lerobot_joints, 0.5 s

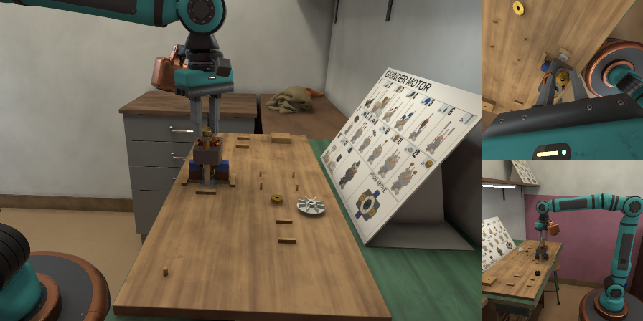R joints -15 -6 104 0 82 -131, 575 142 159, 0 0 -100, -56 -83 0, 30. Camera 807 -484 357, -22 90 -38, 97 25 2
{"j1.pos": -15.4, "j2.pos": -6.2, "j3.pos": 104.2, "j4.pos": 0.1, "j5.pos": 81.6, "j6.pos": -130.6, "grip.pos": 27}

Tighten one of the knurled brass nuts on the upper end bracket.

{"j1.pos": -15.6, "j2.pos": -6.1, "j3.pos": 104.1, "j4.pos": -0.2, "j5.pos": 81.8, "j6.pos": -134.5, "grip.pos": 11}
